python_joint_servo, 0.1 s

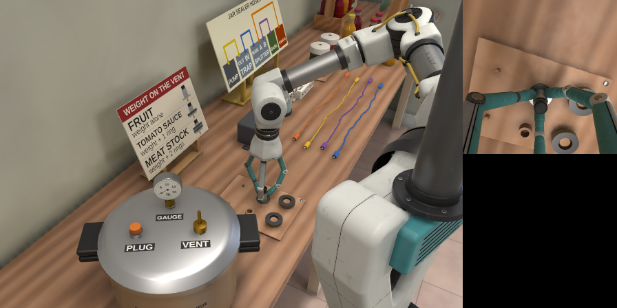R joints 104 49 -122 106 -89 65 47, 465 -191 28, 0 0 -100, -99 -14 0, 16, tips 0 -13 198, 13 7 199, -13 7 199. Torso joints 342. Camera -148 408 822, 62 -49 -61, -62 -78 0
arm.servo_j([1.816, 0.849, -2.133, 1.856, -1.557, 1.142, 0.825])
arm.gripper.move(0.016)
arm.move_thumb(0.000, -0.013, 0.198)
arm.move_index(0.013, 0.007, 0.199)
arm.move_middle(-0.013, 0.007, 0.199)
torso.move(0.342)

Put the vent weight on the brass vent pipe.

arm.servo_j([1.847, 0.861, -2.120, 1.874, -1.535, 1.173, 0.823])
arm.gripper.move(0.001)
arm.move_thumb(0.000, -0.003, 0.194)
arm.move_index(-0.003, -0.002, 0.192)
arm.move_middle(0.003, -0.002, 0.192)
